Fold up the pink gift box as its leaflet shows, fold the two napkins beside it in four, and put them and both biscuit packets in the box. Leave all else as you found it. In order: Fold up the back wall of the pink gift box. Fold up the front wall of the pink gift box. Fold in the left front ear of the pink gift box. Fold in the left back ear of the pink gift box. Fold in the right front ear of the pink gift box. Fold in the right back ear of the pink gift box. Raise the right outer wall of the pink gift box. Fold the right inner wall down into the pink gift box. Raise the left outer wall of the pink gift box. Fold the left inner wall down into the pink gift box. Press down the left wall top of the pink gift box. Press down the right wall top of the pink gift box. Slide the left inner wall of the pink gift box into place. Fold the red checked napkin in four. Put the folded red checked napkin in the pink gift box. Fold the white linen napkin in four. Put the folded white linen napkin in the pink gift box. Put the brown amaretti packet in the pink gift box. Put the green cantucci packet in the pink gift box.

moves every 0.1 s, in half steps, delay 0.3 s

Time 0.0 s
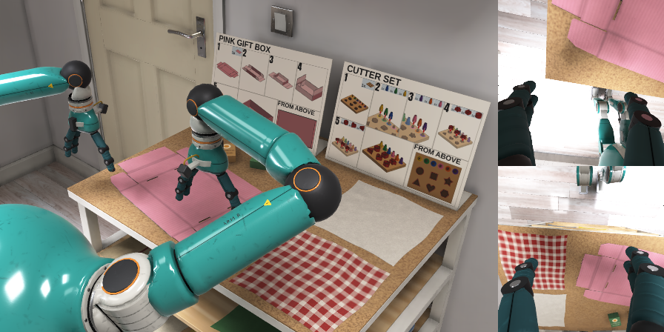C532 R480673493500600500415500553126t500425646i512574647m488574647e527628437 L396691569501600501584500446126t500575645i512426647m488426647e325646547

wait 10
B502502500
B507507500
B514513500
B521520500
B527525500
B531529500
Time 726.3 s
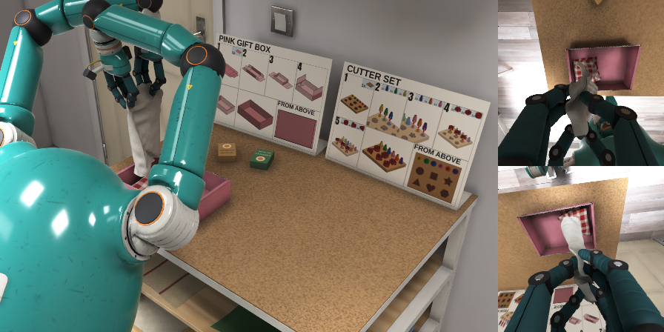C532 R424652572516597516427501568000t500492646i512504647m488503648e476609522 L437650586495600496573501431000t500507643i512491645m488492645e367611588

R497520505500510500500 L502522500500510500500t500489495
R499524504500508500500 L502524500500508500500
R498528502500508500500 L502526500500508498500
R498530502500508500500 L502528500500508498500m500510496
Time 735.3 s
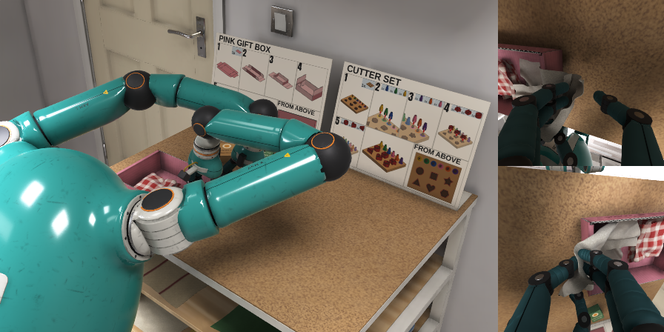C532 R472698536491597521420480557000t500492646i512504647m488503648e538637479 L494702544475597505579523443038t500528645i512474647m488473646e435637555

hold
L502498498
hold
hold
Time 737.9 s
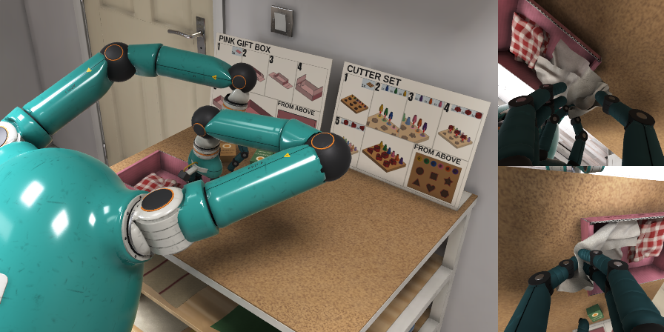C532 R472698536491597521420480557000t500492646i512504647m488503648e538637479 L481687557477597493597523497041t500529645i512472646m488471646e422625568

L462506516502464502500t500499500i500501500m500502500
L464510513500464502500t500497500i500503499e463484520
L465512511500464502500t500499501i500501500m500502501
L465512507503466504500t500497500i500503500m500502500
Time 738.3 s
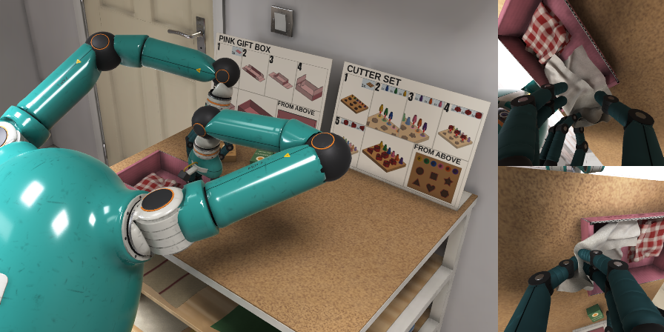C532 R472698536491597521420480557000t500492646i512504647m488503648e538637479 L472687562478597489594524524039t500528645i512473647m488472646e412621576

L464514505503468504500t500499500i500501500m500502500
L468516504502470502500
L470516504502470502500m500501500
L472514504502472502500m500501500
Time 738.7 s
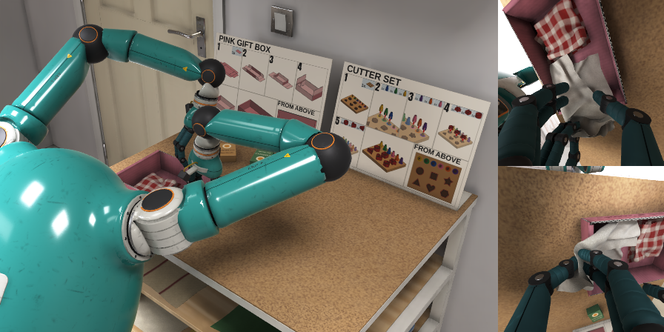C532 R472698536491597521420480557000t500492646i512504647m488503648e538637479 L464690564480597485584525548034t500526645i512475647m488474647e404618580

L472514504500476502500
L474516501500480502500t500496499i500503499m500503499
L476518501500484500500t500500501i500500501m500500501
L479518498500488500500t500497500i500502500m500502500
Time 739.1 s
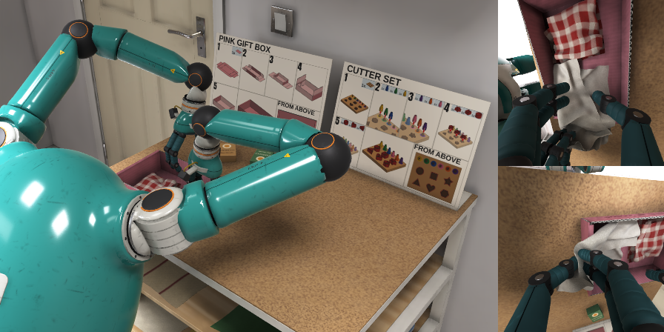C532 R472698536491597521420480557000t500492646i512504647m488503648e538637479 L458693565483597482571525566034t500526645i512476646m488475646e397616583

L479518498500490502500t500501500i500499500m500499500
L481520498502490502500i500501500m500501500
L481520498502490500500t500501500
L481518496500492500500
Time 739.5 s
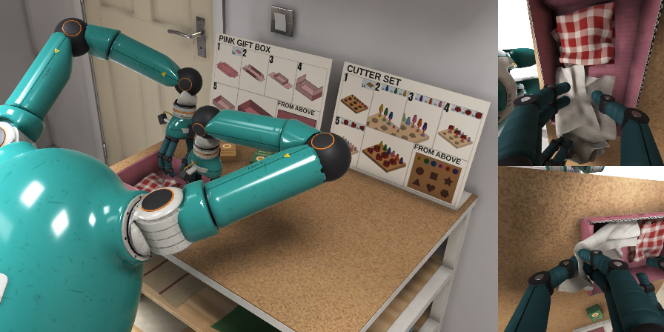C532 R472698536491597521420480557000t500492646i512504647m488503648e538637479 L453697564484597480563525574030t500524646i512477647m488476647e392615585

L483516497500492500500
L489512498
hold
hold
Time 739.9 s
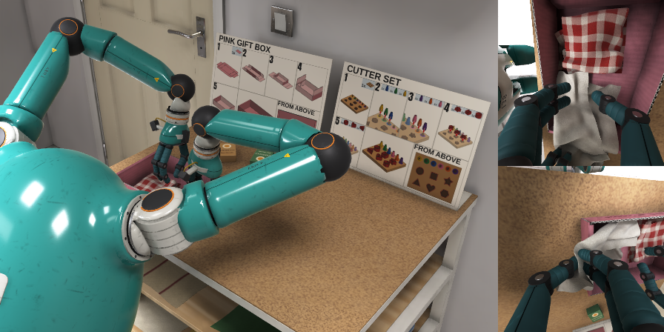C532 R472698536491597521420480557000t500492646i512504647m488503648e538637479 L449701564485597480558525578031t500525645i512477647m488477647e389615586

hold
L500502500496500503500
L500506502495500505500
L500510502495500505500
L498510502493500504500
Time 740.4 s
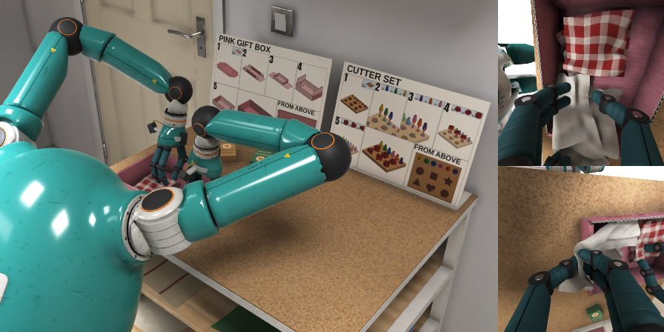C532 R472698536491597521420480557000t500492646i512504647m488503648e538637479 L448702564486597480556524579031t500525645i512477647m488477647e388615586

L498510500491500506500
L498512502491500506500
L498516502489500508500
L498518502489500508500
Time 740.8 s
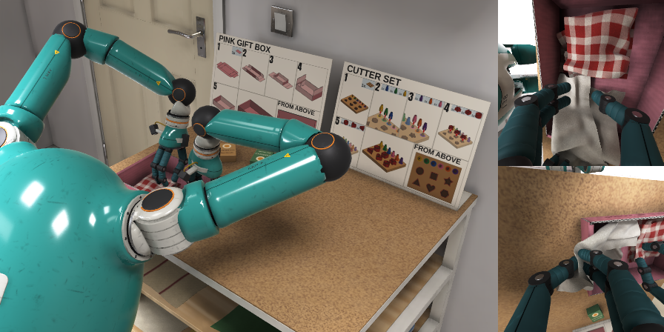C532 R472698536491597521420480557000t500492646i512504647m488503648e538637479 L448704564483595475556530577031t500525645i512477647m488477647e390618588

L500520500489500506500
L500522500491500506500
L498524500
L498522498
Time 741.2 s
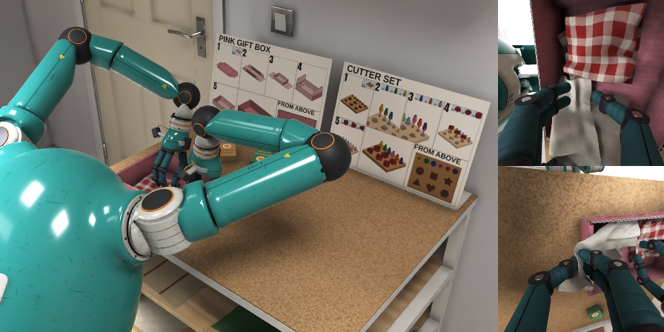C532 R472698536491597521420480557000t500492646i512504647m488503648e538637479 L447707564477592468554539575031t500525645i512477647m488477647e392623589

L497520496
L497516496
L495510493
L491504487
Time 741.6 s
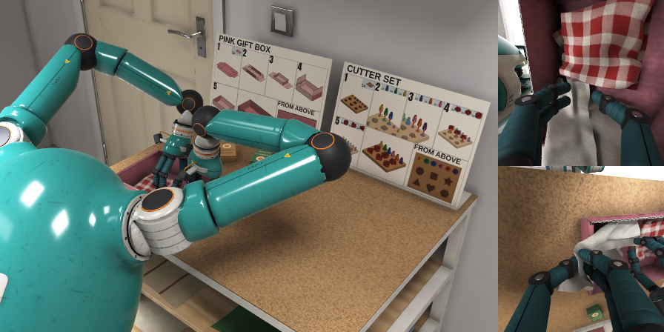C532 R472698536491597521420480557000t500492646i512504647m488503648e538637479 L447712564475590464552544573031t500525645i512477647m488477647e394627591

L493502487
L494500489
L495500493
L495500493
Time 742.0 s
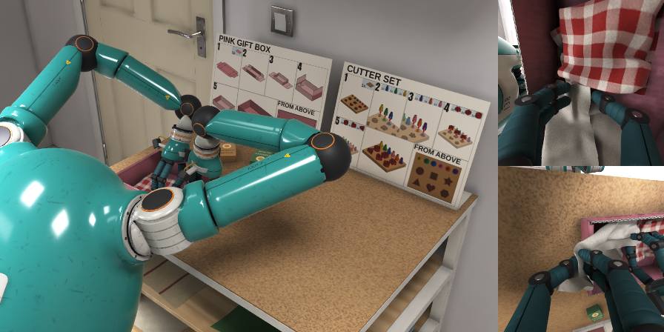C532 R472698536491597521420480557000t500492646i512504647m488503648e538637479 L446714562475590465553543573031t500525645i512477647m488477647e394628591

hold
hold
hold
L500500498t500495500i500505500m500505500
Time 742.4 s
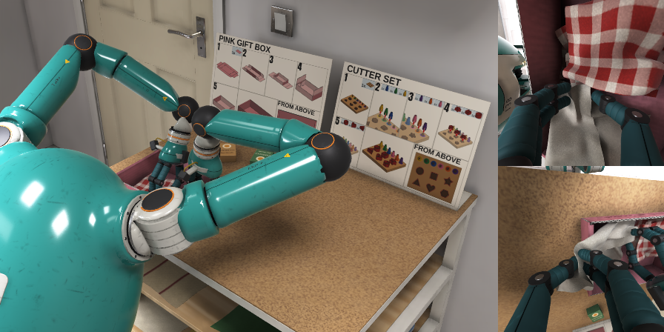C532 R472698536491597521420480557000t500492646i512504647m488503648e538637479 L444715560475590465553543573031t500525645i512477647m488477647e393627591

L497500496
L497500496t500495500i500505500m500505500
L499500496t500495500i500505500m500505500
L499500494t500495500i500505500m500505500
Lt500495500i500505500m500505500
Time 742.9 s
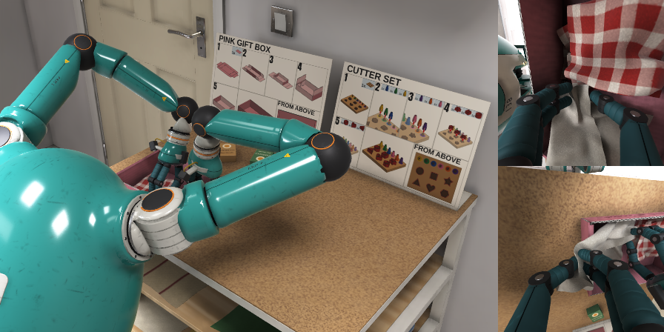C532 R472698536491597521420480557000t500492646i512504647m488503648e538637479 L444715560475590465553543573024t500521645i512480647m488480647e393627591

L498500498t500495500i500505500m500505500
Lt500495500i500505500m500505500
L500500500t500495500i500505500m500506500
Lt500495500i500506500m500506500
